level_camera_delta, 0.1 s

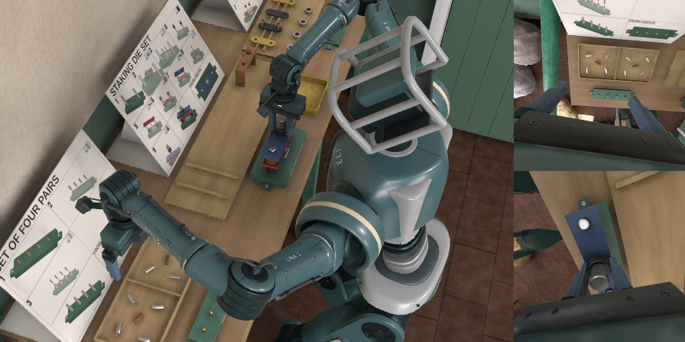R 97 1486 1369, 0 100 0, -91 0 41, 36. L -226 1326 869, 0 100 0, 46 0 89, 110. Base. Camera 1608, 2 77 63, 100 -2 0

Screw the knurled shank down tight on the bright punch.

R500500500500501500520 L500500500 B500500500
